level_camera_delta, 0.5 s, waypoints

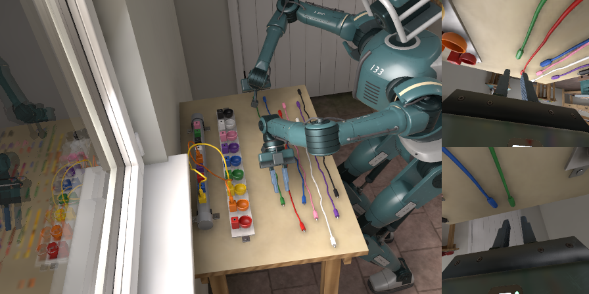R 8 1118 1571, -8 72 69, -99 -1 -10, 24. L 66 1118 1014, 8 71 -70, 99 1 13, 24. Base. Camera 1182, -8 67 74, 99 11 0

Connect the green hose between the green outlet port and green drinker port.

R501549501502499499500 L500549501499501499500
